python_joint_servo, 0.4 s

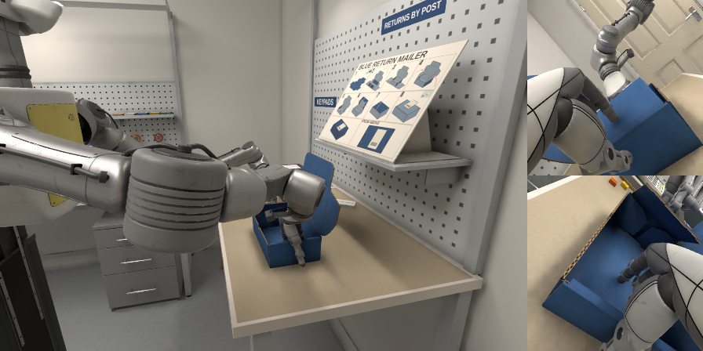R joints 70 48 -77 93 99 -47 -40, 662 -103 19, 10 -5 -99, 0 100 -5, 68, tips 9 -6 133, 16 108 136, 7 47 80, -11 43 71. L joints 36 29 -13 86 106 -72 -66, 659 93 82, 9 -65 -75, 2 76 -66, 27, tips 14 -20 134, 16 -79 135, 7 -47 81, -11 -43 72. Torso joints 728. Base. Camera 453 -728 425, 20 94 -28, 98 -21 -2
right.servo_j([1.215, 0.836, -1.348, 1.632, 1.722, -0.815, -0.706])
right.gripper.move(0.068)
right.move_thumb(0.009, -0.006, 0.133)
right.move_index(0.016, 0.108, 0.136)
right.move_middle(0.007, 0.047, 0.080)
right.move_ring(-0.011, 0.043, 0.071)
left.servo_j([0.624, 0.509, -0.233, 1.499, 1.854, -1.258, -1.152])
left.gripper.move(0.027)
left.move_thumb(0.014, -0.020, 0.134)
left.move_index(0.016, -0.079, 0.135)
left.move_middle(0.007, -0.047, 0.081)
left.move_ring(-0.011, -0.043, 0.072)
torso.move(0.728)
base.move(0.000, 0.000, 0.000)

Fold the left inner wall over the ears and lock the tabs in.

right.servo_j([1.228, 0.811, -1.387, 1.617, 1.677, -0.829, -0.664])
right.gripper.move(0.053)
right.move_thumb(0.009, -0.004, 0.134)
right.move_index(0.018, 0.098, 0.137)
left.servo_j([0.694, 0.551, -0.389, 1.607, 1.635, -1.220, -0.933])
left.gripper.move(0.031)
left.move_thumb(0.013, -0.020, 0.134)
left.move_index(0.015, -0.087, 0.135)
left.move_middle(0.007, -0.047, 0.080)
torso.move(0.727)
